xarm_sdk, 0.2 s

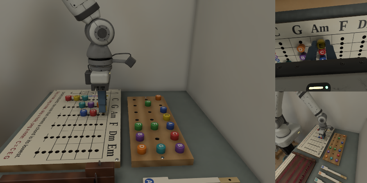R 510 137 29, 0 0 -100, 0 -100 0, 21. Camera 571 -434 305, 8 93 -37, 100 -7 2
arm.set_servo_cartesian([510.1, 137.1, 29.4, 180.0, 0.2, 0.0])
arm.set_gripper_position(159)

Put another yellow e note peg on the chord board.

arm.set_servo_cartesian([510.2, 137.1, 27.6, 180.0, 0.1, 0.0])
arm.set_gripper_position(90)
